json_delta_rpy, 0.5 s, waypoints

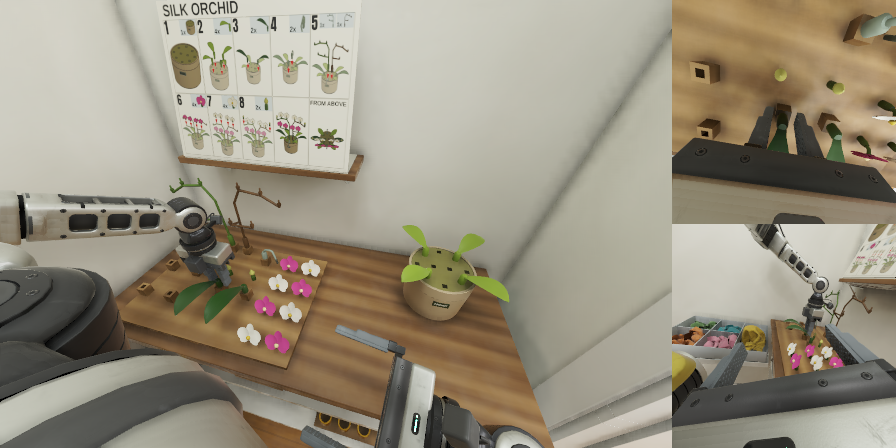R 202 125 180, -24 97 2, 89 21 42, 110. L 252 524 56, 4 1 -100, 36 -93 0, 30. Base. Head 35 36. Camera 111 51 520, 66 47 -59, 58 -82 0

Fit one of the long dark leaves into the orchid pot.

{"right": {"position": {"x": -0.1, "y": 0.1, "z": 0.0}}, "left": {"position": {"x": -0.1, "y": -0.2, "z": -3.4}, "rotation": {"roll": 0.0, "pitch": -0.1, "yaw": 0.0}, "grip": 0.00}}
